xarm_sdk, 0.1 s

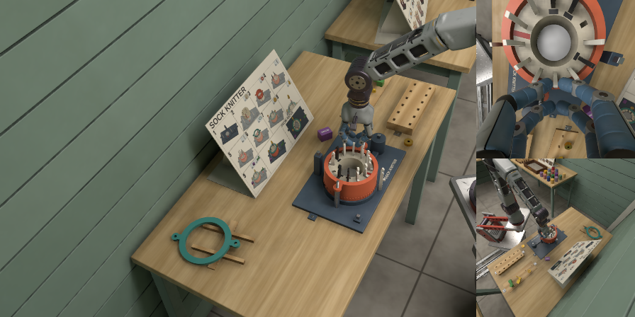R 697 -214 149, 1 -1 -100, 93 -36 1, 6, tips 18 -10 145, 18 11 146, -18 8 145, -18 -8 145. Camera 1029 940 1335, 2 -69 -72, -99 8 -10
arm.set_servo_cartesian([696.5, -214.3, 149.5, 179.3, 0.3, 68.7])
arm.set_gripper_position(38)
arm.move_thumb(18.4, -10.5, 145.5)
arm.move_index(18.4, 11.2, 145.7)
arm.move_middle(-18.4, 7.7, 145.3)
arm.move_ring(-18.4, -8.1, 145.1)

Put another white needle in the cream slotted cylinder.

arm.set_servo_cartesian([696.7, -214.3, 149.6, 179.4, 0.2, 68.6])
arm.set_gripper_position(83)
arm.move_thumb(18.4, -13.7, 145.9)
arm.move_index(18.4, 14.4, 146.1)
arm.move_middle(-18.4, 9.5, 145.4)
arm.move_ring(-18.4, -9.8, 145.2)
